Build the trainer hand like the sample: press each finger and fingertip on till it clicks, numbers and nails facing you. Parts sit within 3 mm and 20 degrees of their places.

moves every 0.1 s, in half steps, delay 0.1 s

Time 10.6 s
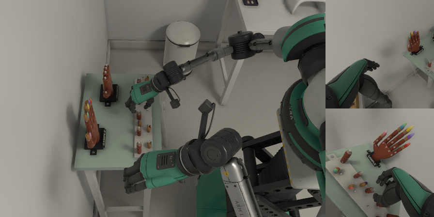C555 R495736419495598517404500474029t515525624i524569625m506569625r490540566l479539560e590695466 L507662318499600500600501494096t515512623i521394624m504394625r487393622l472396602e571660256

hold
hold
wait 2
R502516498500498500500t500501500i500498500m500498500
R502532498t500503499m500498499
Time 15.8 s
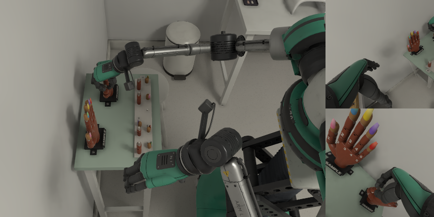C555 R463723432499598521400501493008t515535624i523555625m506562625r490543556l478542551e567684450 L507662318499600500600501494096t515512623i521394624m504394625r487393622l472396602e571660256

hold
hold
R502508500t500512496i499497499m500491496
R502516502t500516494i499495498m499489495
R502524502t500517494
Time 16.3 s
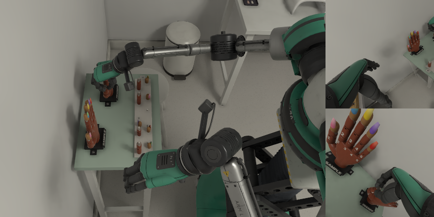C555 R463724432499598521400500493008t515535624i523555625m506562625r490543556l478542551e568684450 L507662318499600500600501494096t515512623i521394624m504394625r487393622l472396602e571660256

R502528502500500498500t501518493i499494498m500487495
R502532502t501521492i499493498m500486494
R502536502t502522491i498493497m500483493
R504536499t504524490i498491496m500485494
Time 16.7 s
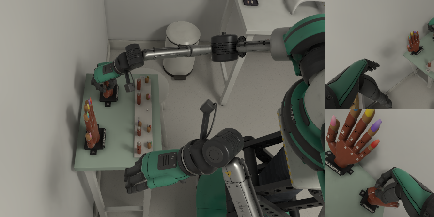C555 R463725432498598520400499493006t514537623i523553624m506563625r490543556l478542551e568684449 L508662318499600500600501494096t515512623i521394624m504394625r487393622l472396602e571660256

hold
hold
hold
R500516500t502512496i499496499m500492498
R500500500t500499500i500501500m500499500
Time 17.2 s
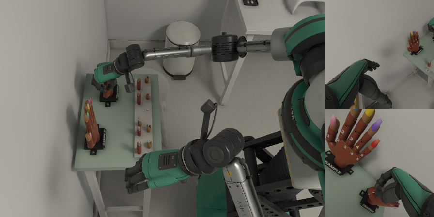C555 R463725432497598521400499493005t514538623i524552624m506563625r490543556l478542551e568684449 L508662318499600500600501494096t515512623i521394624m504394625r487393622l472396602e571660256

R498496500m500501500
R500494500t500499500i500502500e497492507
R502474500498502500500t500499500i500503500m500502500
R507452496496506501500t500498500i500503500m500502500
